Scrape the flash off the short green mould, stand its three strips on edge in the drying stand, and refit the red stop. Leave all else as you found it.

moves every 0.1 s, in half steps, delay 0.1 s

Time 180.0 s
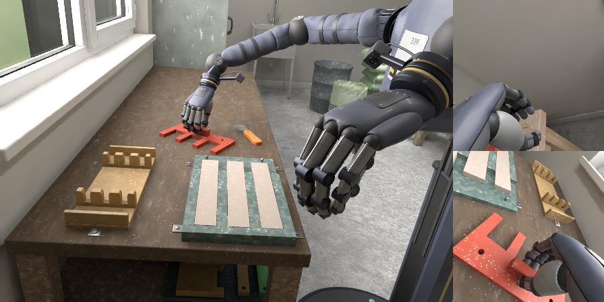C525 R484614530500600500449500414014t517535626i522564625m503563624r487576622l473578609e563536573 L526555335479597484590525536027t515474625i521432625m504432625r488431622l472430609e612571331

hold
Rt500522493i499491498m501490496 L497500501
Rt500508498i500497499m500496499 L492502509501500498500
Rt500499500i500501500m500501500r500501500l500501500 L485502523500502496500
Rt500498500i500502500m500502500r500503500l500503500 L475504545502506492500
Rt500497500i500504500m500504500r500504500l500504500 L464506565504508489500
R500506500t500497499i500504500m500504500r500505500l500505500 L454506578504508484500
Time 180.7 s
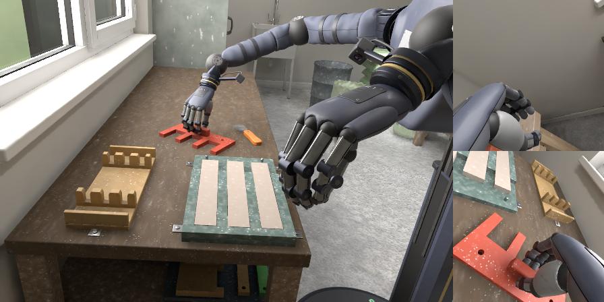C525 R484614530500600500449500414020t517532627i522567625m502566624r487578622l473580609e563536573 L521556344484598486592519533027t515474625i521432625m504432625r488431622l472430609e606563327

Rt499484498i500512501m500512501r500511500l500510499 L454508582504508484500e444386457
Rt499479498i500520501m501518501r500517500l500516496 L464506565505506487500e464380462
Rt499483498i499516500 L476504546505506491500e473404478
Rt499492499i499507499m501507500r500505500l500505498 L482504536506504494500e472446493
Ri499498500m501499500r501498500l499499501 L481504533505504496500e459496507
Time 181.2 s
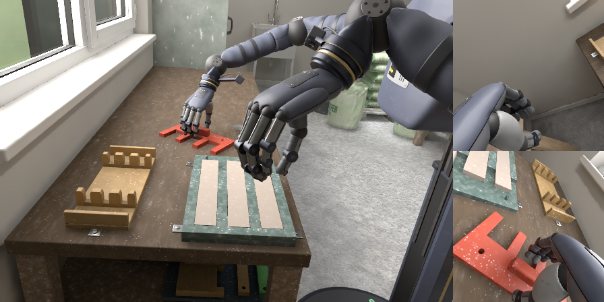C525 R484615530500600500449500414059t516512624i521586625m503584625r487595622l473597606e563537573 L513558360496599490595507529027t515474625i521432625m504432625r488431622l472430609e595537319

Ri500496500r501494500l499497502 L478504536503504495500e439540523
R500490500r500494500l499497502 L467506555504506489500
R500476500r500493500l500494502 L454508578506508485500
R502454497500502500500r500493500l501493502 L449510591504510484500
R504434489500506500500r500494500l500493501 L450508593504510484500
